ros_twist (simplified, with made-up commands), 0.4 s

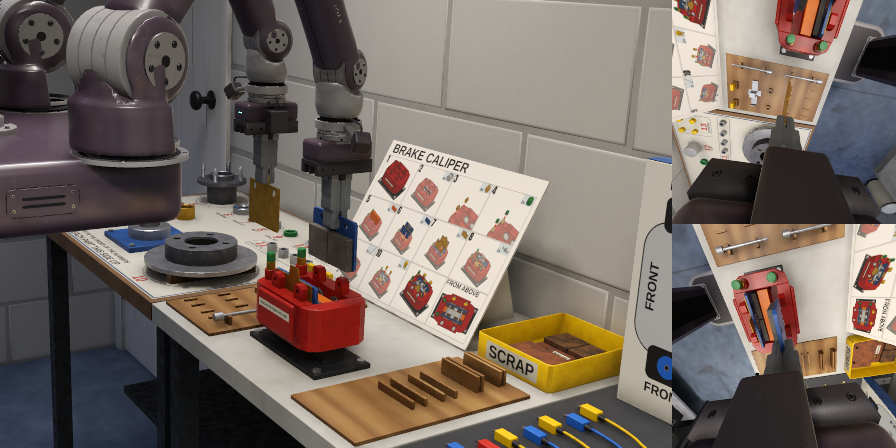R 444 -29 208, 0 -1 -100, 100 -1 0, 5. L 433 174 237, 0 0 -100, -100 0 0, 1. Base. Camera -314 -1185 557, 53 81 -25, 84 -54 4

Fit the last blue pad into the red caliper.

right_twist: {linear: {x: -0.007, y: 0.032, z: -0.026}, angular: {x: 0.00, y: 0.00, z: 0.00}}
right_gripper: {position: 0.000}
left_twist: {linear: {x: 0.000, y: 0.001, z: 0.000}, angular: {x: 0.00, y: 0.00, z: 0.00}}
left_gripper: {position: 0.000}
cmd_vel: {linear: {x: 0.000, y: 0.000}, angular: {z: 0.000}}
